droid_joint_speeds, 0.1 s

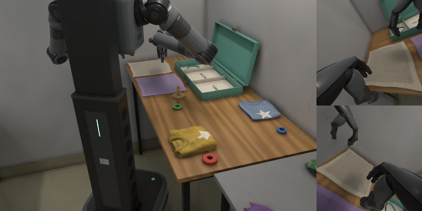R joints 14 46 -46 121 16 -59 39, 507 -102 115, 7 3 -100, 91 41 7, 52, tips 17 12 123, 27 81 125, 6 81 124, -16 82 121. L joints 11 32 -30 113 26 -67 15, 539 133 110, -1 -1 -100, -89 46 0, 51, tips 17 -13 123, 27 -81 125, 6 -81 125, -16 -81 121. Torso joints 721. Base. Camera -1123 -586 725, 83 27 -48, 28 -96 -5

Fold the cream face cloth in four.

[0.33, -0.15, -0.01, -0.43, 0.33, 0.10, -0.22, 0.45, 0.000, 0.000, 0.000, 0.000, 0.000, 0.000, 0.000, 0.000, 0.000, 0.000, 0.000, 0.000, -0.02, -0.34, -0.12, -0.13, -0.74, -0.18, 0.72, 0.47, 0.000, 0.000, 0.000, 0.000, 0.000, 0.000, 0.000, 0.000, 0.000, 0.000, 0.000, 0.000, 0.000, 0.000, 0.000, 0.00]
